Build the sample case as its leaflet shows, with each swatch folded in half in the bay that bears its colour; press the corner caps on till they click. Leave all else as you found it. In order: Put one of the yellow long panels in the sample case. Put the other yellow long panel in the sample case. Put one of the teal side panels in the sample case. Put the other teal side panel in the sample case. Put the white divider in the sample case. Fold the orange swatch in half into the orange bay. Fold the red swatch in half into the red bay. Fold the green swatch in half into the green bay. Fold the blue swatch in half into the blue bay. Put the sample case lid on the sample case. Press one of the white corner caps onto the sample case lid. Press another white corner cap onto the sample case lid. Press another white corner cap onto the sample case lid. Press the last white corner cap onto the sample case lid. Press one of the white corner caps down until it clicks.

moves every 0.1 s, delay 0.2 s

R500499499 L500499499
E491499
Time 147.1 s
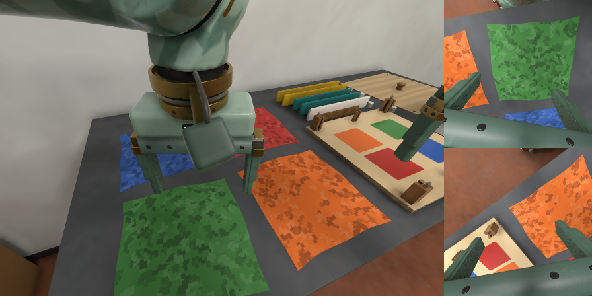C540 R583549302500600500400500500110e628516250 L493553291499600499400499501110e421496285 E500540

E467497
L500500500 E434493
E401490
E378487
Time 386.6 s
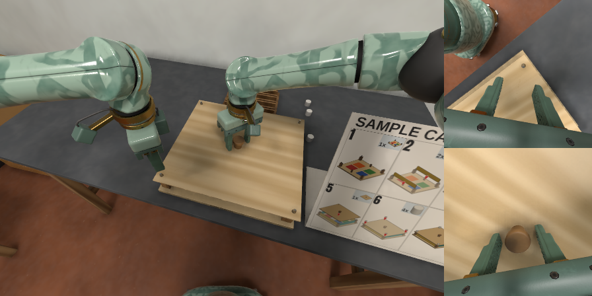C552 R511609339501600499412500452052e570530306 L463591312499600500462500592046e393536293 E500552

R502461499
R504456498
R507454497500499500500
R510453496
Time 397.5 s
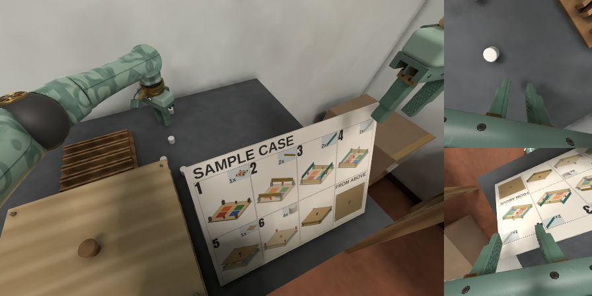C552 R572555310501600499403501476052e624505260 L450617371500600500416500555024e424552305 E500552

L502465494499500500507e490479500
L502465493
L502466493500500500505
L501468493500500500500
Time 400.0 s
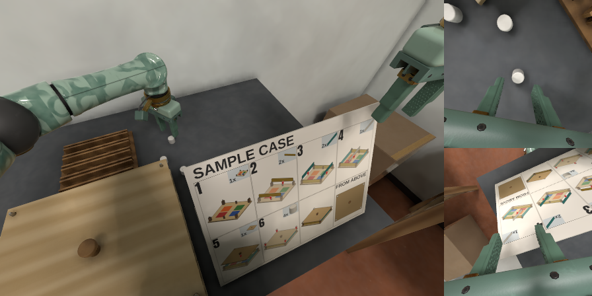C552 R572554309501600499403501476052e624505260 L457618358499600499416500555043e413552301 E500552

L500502500
L500505500
L500508499
L499510498
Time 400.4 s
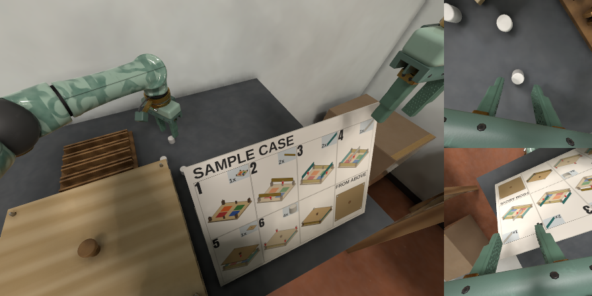C552 R572554309501600499403501476052e624505260 L456618358500600499416500555043e413552301 E500552

L499511499
L499512499
L500511499
L500509500
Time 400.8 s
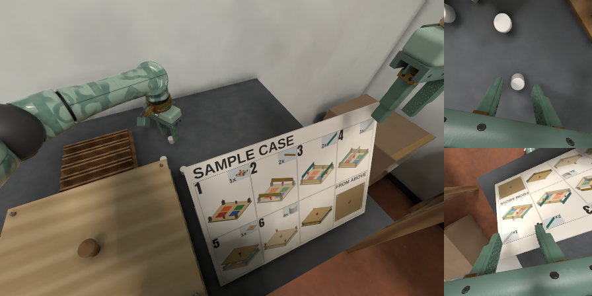C552 R572554309501600499403501476052e624505260 L456623358500600499416500555043e413555301 E500552

L500507500
L500505499
hold
L500500500
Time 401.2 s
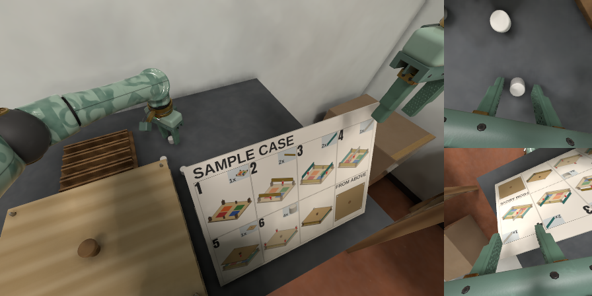C552 R572554309501600499403501476052e624505260 L456627358500600499416500555043e414557301 E500552

hold
hold
L500500499500500500460
L500500499500500500460
L500499499500500500471
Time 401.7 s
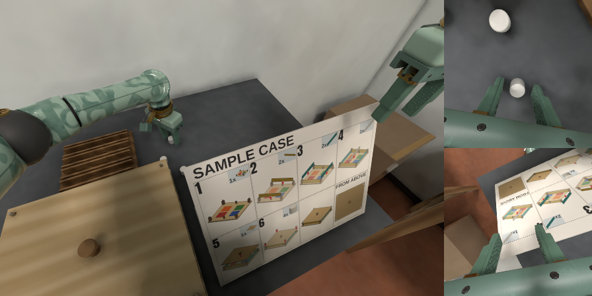C552 R572554309501600499403501476052e624505260 L456627358500600499416500555042e415557301 E500552

hold
L500499500
hold
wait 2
L500491499
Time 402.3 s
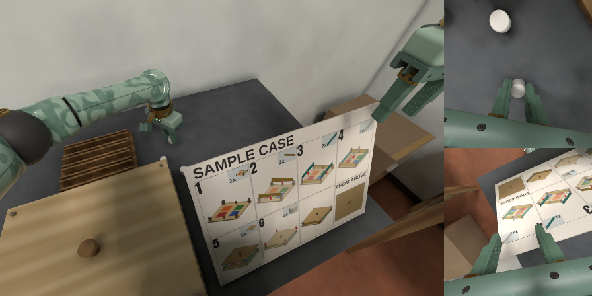C552 R572554309501600499403501476052e624505260 L456627358500600499416500555020e415557301 E500552

L500482499
L500472500
L500464499
L500459497
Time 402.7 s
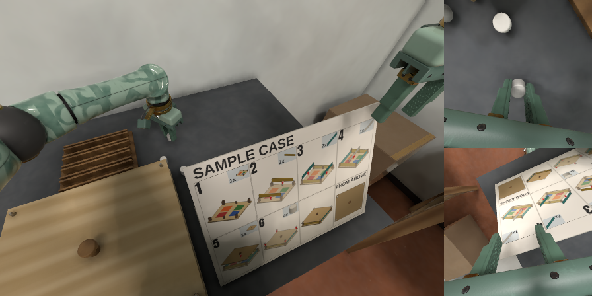C552 R572554309501600499403501476052e624505260 L456623358500600499416500555020e413556301 E500552

L501459493
L501466482
L502475470e478481492
L502485461
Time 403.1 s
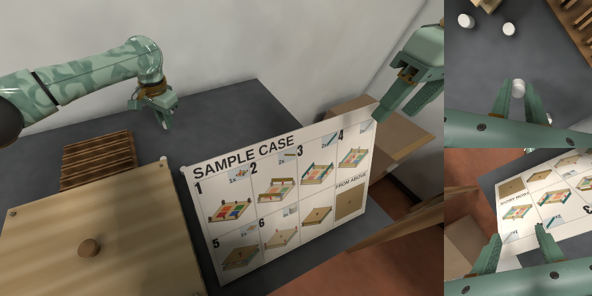C552 R572554309501600499403501476052e624505260 L456606356500600500416500555020e410547301 E500552

L503491458
L503494457500499500500
L503495458
L503496460
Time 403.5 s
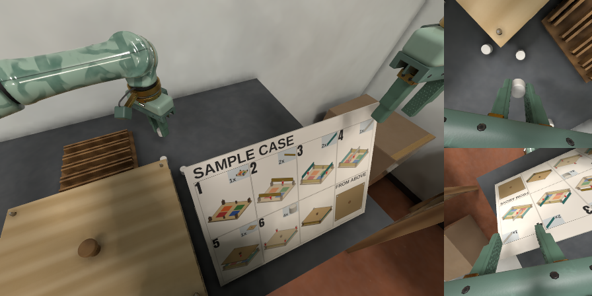C552 R572554309501600499403501476052e624505260 L457600340499600500416500555020e400541297 E500552

L503496466
L502501476
L501505486
L501505494
